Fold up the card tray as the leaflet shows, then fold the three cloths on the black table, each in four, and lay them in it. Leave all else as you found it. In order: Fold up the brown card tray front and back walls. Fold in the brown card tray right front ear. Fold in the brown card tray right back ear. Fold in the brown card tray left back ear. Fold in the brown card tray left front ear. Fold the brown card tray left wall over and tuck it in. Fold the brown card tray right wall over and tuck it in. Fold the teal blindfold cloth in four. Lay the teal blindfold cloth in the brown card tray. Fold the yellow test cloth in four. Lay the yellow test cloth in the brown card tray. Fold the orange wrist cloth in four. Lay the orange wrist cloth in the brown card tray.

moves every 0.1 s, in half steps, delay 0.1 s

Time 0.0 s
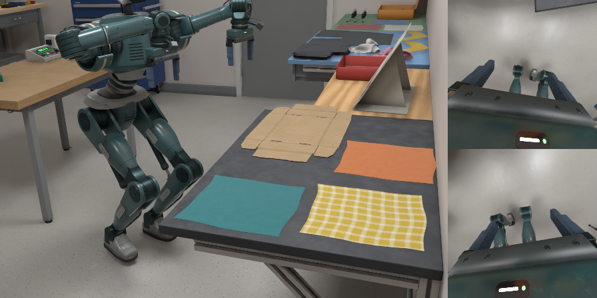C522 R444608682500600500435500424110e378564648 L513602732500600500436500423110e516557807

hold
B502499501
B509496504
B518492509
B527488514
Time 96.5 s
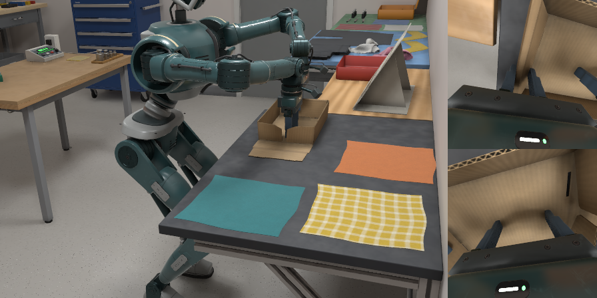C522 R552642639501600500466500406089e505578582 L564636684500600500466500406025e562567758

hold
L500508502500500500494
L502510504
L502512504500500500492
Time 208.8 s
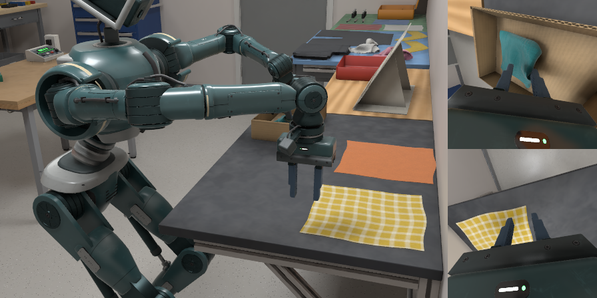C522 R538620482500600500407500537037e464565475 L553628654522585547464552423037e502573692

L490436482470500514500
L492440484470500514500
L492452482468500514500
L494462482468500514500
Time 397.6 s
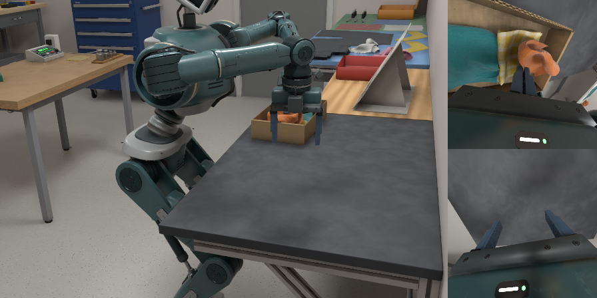C522 R540608529500600500597500477090e469558505 L548628645480587456464451420003e551568743

L512518528496500502500
L512518528496500502500
L510518524496500502500
L508516518
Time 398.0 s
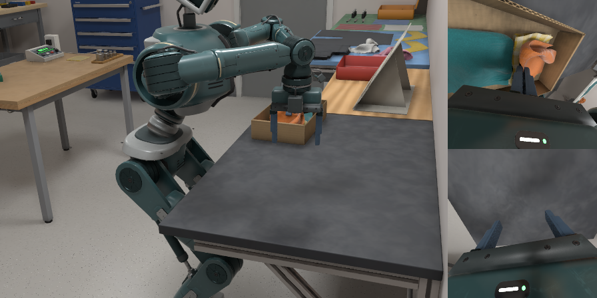C522 R540608529500600500597500477090e469558505 L551632651478586453464448422003e544573749

L506510510498500500500
hold
L500500502
hold
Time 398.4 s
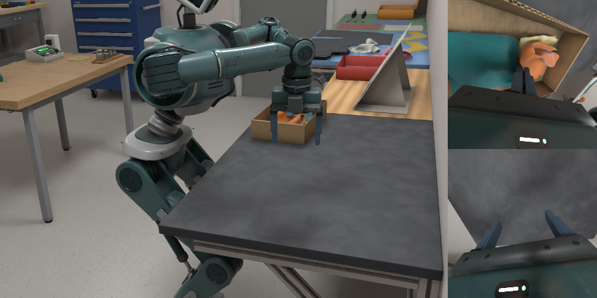C522 R540608529500600500597500477090e469558505 L552633653478585452464447423003e541575750

L500500502
L504504508506500498500
L508508518514500494500
L512510522518500492500
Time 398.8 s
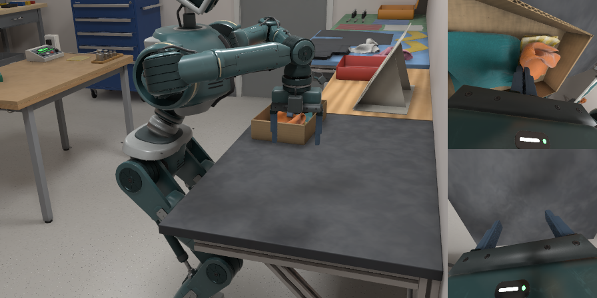C522 R540608529500600500597500477090e469558505 L553634655479586454464450421003e541575751

L510508520516500492511
L504504508512500494500
L498498496508500496514
L498494494508500496500
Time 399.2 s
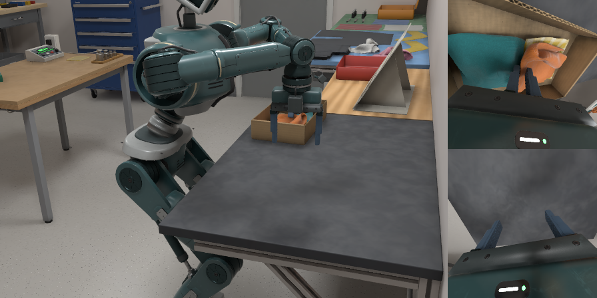C522 R540608529500600500597500477090e469558505 L554635658483592464462460417018e543574750

L502492502508500496500e510484492
L504488512512500496500
L508484520516500494500
L510476522518500492500
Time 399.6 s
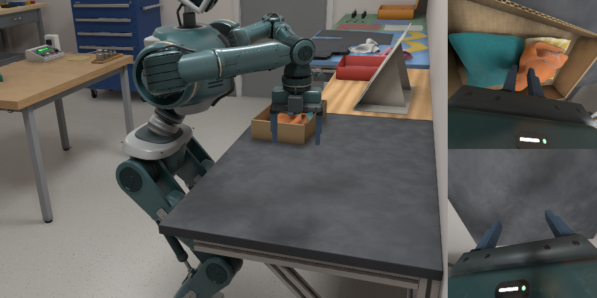C522 R540608529500600500597500477090e469557505 L554633659486595471461468414022e545571748

L510468520520500490503
L506460510524500488500
L500456500526502488500
L494466492520514490500
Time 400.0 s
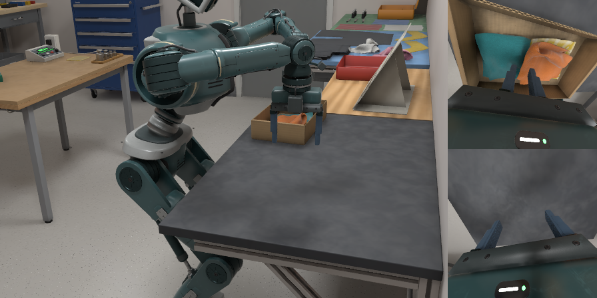C522 R540608529500600500597500477090e469557505 L556626662494599486459485410025e548567745

L490480488514526494500
L490486486512532494500e526466460
L490488486512534494500e524466460
L490492486508534496500e520480470
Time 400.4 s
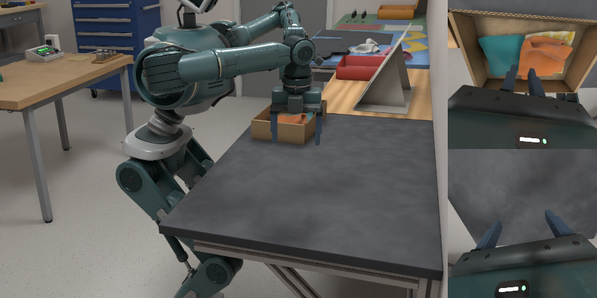C522 R540608529500600500597500477090e469557505 L554621659499600498442498418025e554559736

L490498486502536498500e514490480
L492500488500536500500e510494486
L492500486500536500500e510494486
L492500486500536500500e510496486
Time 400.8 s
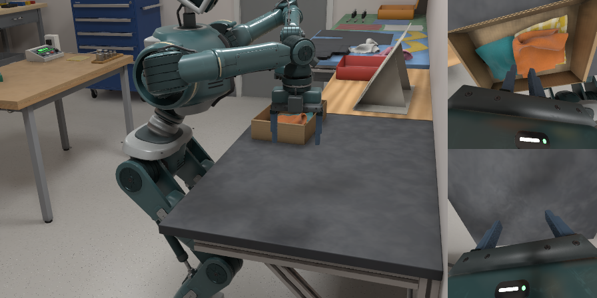C522 R540608529500600500597500477090e469557505 L552620657500600500423500436025e558556731

L490500486498536500497e508496486
L490500488498536500500
L490500488500536500500
L492500486500536500500
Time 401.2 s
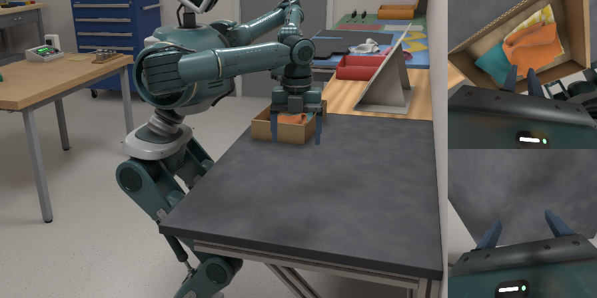C522 R540608529500600500597500477090e469557505 L550620654500600500409500458022e560555728

L492500486500536500500
L492500486500536500500
L490500486500536500500
L490500488500534500500
